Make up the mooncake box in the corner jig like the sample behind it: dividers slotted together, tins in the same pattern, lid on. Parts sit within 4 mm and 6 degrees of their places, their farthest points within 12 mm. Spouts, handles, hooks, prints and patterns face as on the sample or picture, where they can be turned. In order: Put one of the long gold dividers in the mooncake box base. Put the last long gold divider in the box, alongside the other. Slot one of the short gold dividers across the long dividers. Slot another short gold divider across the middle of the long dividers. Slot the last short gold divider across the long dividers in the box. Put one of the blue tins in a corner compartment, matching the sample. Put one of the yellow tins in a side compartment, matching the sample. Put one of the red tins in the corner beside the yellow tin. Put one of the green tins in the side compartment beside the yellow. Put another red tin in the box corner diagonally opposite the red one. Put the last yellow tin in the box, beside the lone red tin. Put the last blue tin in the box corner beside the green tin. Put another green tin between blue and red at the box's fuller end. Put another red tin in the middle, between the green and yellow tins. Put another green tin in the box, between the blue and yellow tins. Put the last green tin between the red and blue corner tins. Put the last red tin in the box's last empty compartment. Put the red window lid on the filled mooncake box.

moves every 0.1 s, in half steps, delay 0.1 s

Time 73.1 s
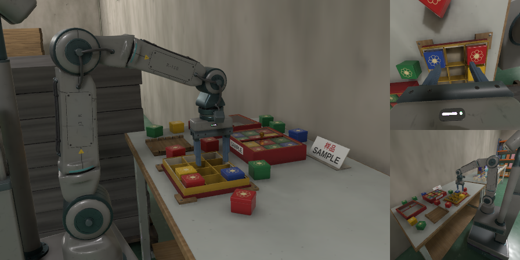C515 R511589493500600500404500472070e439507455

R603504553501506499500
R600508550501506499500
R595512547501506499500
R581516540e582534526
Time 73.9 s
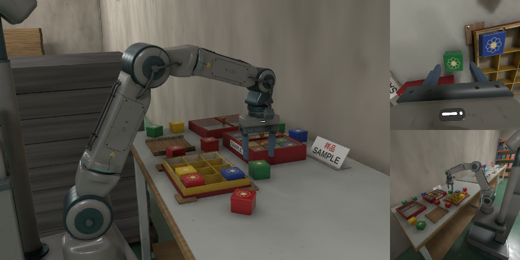C515 R543593508500600500402500478070e468517466

hold
hold
hold
R500514500
R500528500500502500500
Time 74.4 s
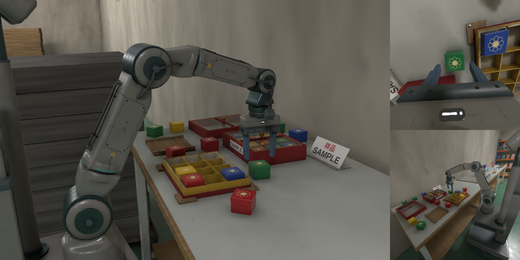C515 R543593508500600501402500478070e468517466

R500536500
R500530500
R499522499
R500512500
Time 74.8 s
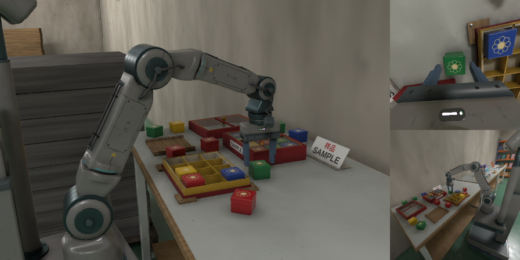C515 R543600509500600501402500479070e469517466

hold
hold
R500500500500500500478
hold
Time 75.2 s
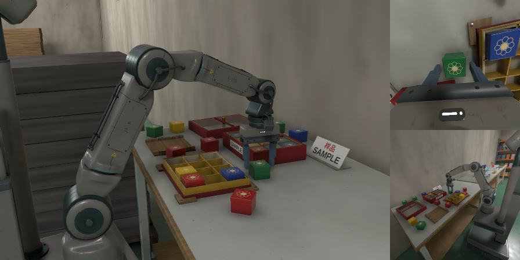C515 R543601509500600501402500479070e469517466

hold
hold
R499496499
R496478498500500500493
R487456501500500500504
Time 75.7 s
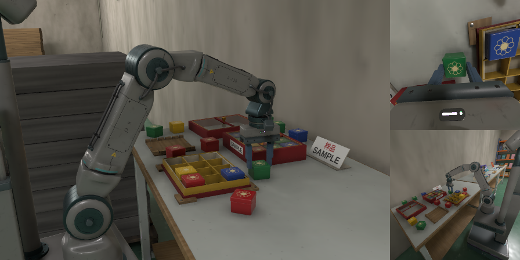C515 R542601508500600501402500479053e469517466

R464434502500498500500
R436424503500496500500
R408432504500496500500
R392450505499494501500
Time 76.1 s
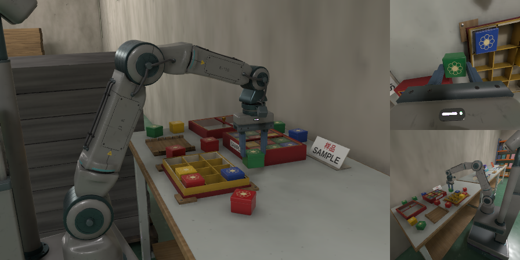C515 R533587509500600501403501477053e457512463

R383470507499494501500
R381484507499494501500
R379494506500494500500
R379502506500492500500
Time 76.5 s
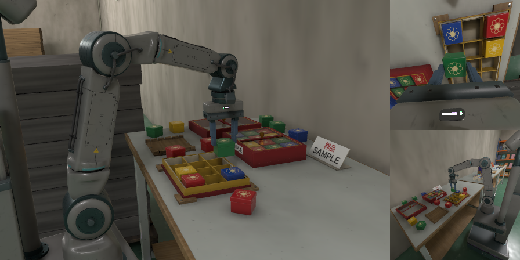C515 R510582511500600500404500473053e438507457

R384510504
R393516506499494501500
R418518504
R446516502501496501500
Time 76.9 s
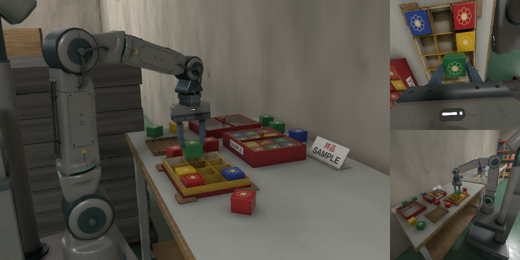C515 R487584512501600500405501469053e424506451

R474510501501498501500
hold
R500502500
hold
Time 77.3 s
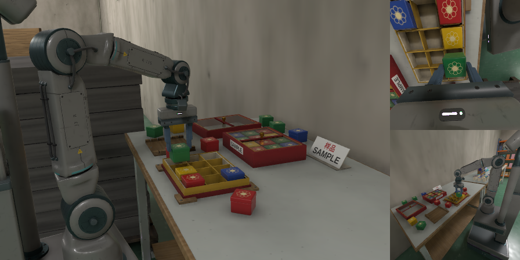C515 R482586512500600500405500468053e422506451

hold
hold
R503512500
R504526502
R504536502500500503500
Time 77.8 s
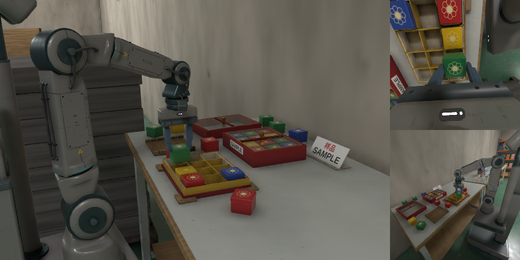C515 R482588512500600500405500468053e423506451

R501538501
R500538500
R500534500
R500530500
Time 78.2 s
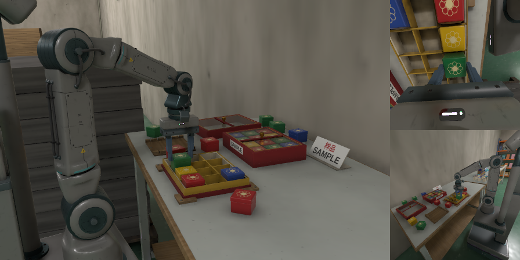C515 R482596512499600500405499468053e426506453

R500526500
R500516500
hold
hold
